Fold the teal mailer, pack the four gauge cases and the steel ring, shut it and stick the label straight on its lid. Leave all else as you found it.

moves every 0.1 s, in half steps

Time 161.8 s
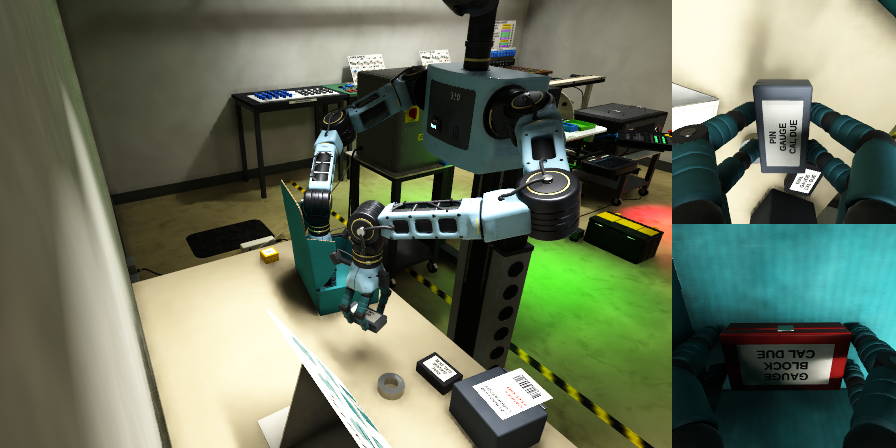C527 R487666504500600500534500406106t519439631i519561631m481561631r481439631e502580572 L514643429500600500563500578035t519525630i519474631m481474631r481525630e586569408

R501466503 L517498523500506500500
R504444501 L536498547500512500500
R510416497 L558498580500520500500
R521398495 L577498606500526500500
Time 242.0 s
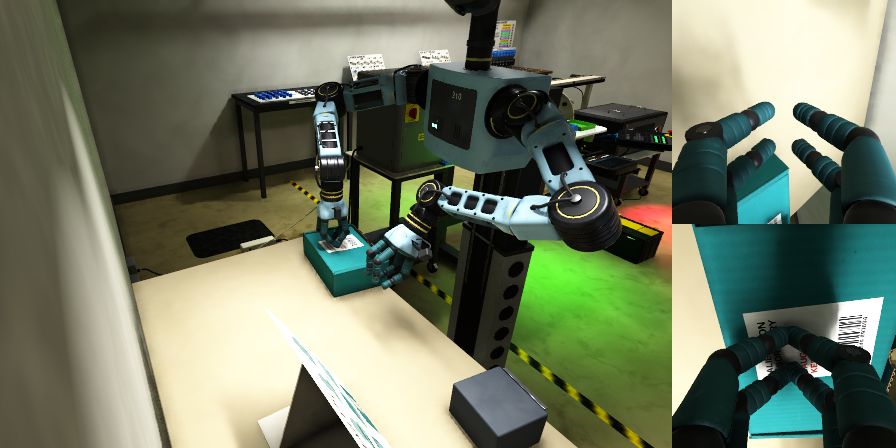C527 R496648518499600499594501534000t519499629i519507631m481508633r481501627e496563589 L523636454443580479425439474014t518515631i519485631m481485631r481515631e601575408

R519522513m500454458
R526522516
R534522518
R536522519m500455459
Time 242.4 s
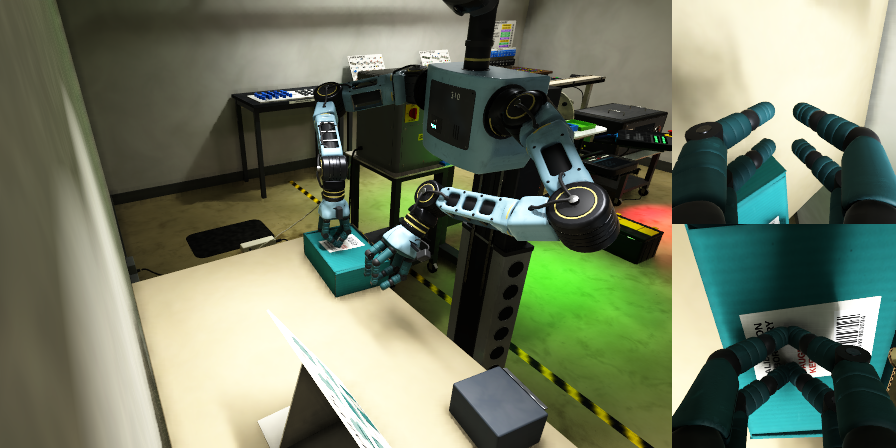C527 R497648519499600498594502534000t519499629i519507631m481507632r481500628e496563591 L522636453443580479425440474014t518515631i519485631m481485631r481515631e601575408

R529522515
R521522512
R516518510
R510514508
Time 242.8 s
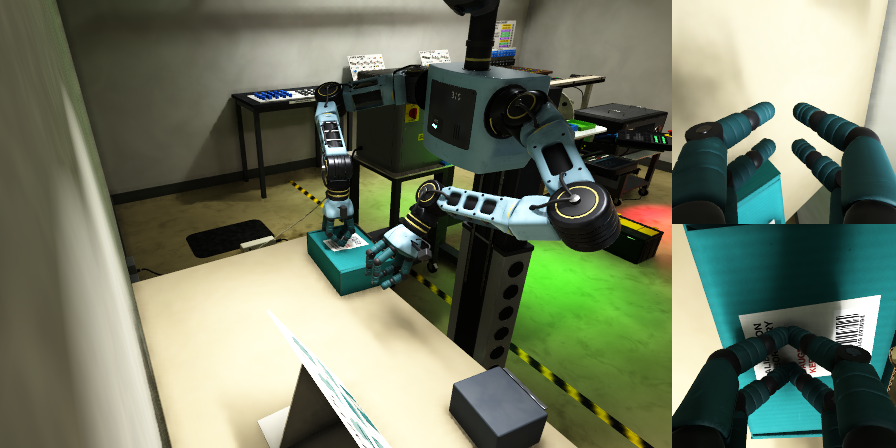C527 R500648520499600498594502534000t519499629i519507631m481506632r481500628e496563591 L523636454443580479425439474014t518515631i519485631m481485631r481515631e601575408

R510508508
R510500508e498494493
R512494508
hold
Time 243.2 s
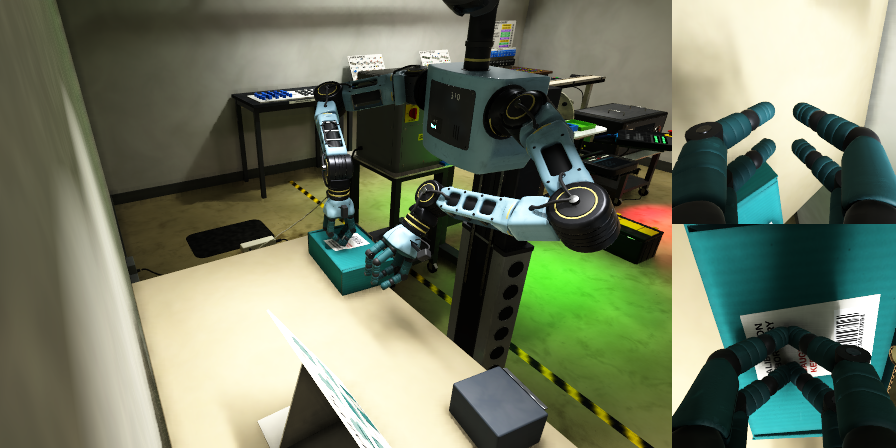C527 R501648521499600499594501534000t519499629i519507631m481507633r481501627e496563591 L523636454443580479425440474014t518515631i519485631m481485631r481515631e601575408

hold
Rm500454458
hold
R502498501
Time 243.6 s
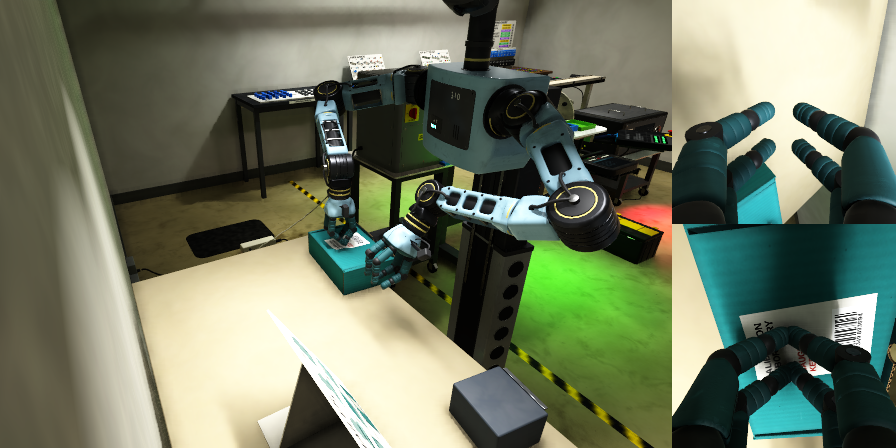C527 R501648521499600500594501534000t519499629i519507631m481508633r481501627e496562591 L522636454443580479425439474014t518515631i519485631m481485631r481515631e601575408

Rt500527480r500535469
hold
hold
Rm500454458 L503498503
L505498504
